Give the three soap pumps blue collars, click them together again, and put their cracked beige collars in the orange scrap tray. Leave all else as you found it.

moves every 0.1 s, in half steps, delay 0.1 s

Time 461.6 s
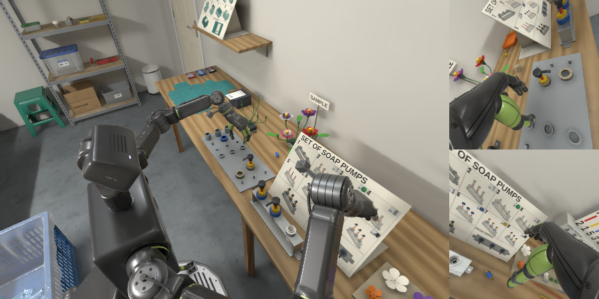C540 R562645341499600499589501545096t515488623i521606624m504606625r487607622l472604602e514638273 L497682484500600500413500549051t515486624i523420626m506420625r490460566l479461559e407651483

L446520587500490500500
L446518587500490500500
L448522585500492500500
L455536573502494500500
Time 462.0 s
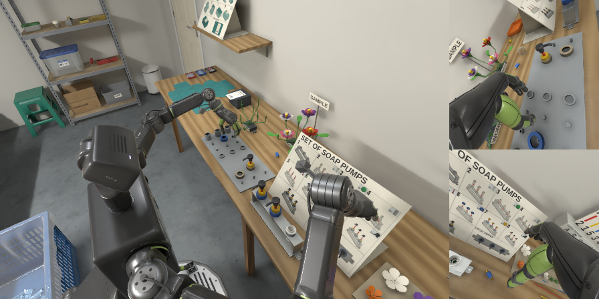C540 R562645340499600499589501545096t515488623i521606624m504606625r487607622l472604602e514638273 L486687503500600499410501543051t515486624i523420626m506420625r490460566l479461559e400651484

L464550558502494502500
L478546535
L491532511
L498518500
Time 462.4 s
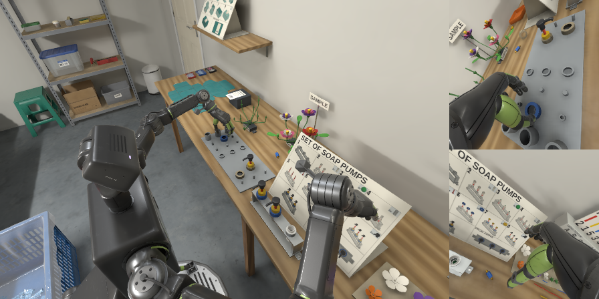C540 R562645341499600499589501545096t515488623i521606624m504606625r487607622l472604602e514638273 L478696516500600499408500539051t515486624i523420626m506420625r490460566l479461559e399654484

L500508498
hold
hold
L498498500
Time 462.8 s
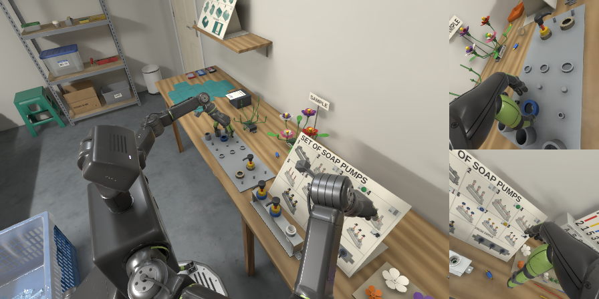C540 R562645341499600499589501545096t515488623i521606624m504606625r487607622l472604602e514638273 L478699517500600500408500539051t515486624i523420626m506420625r490460566l479461559e399655484

hold
L498498500
L499504508
L499512516
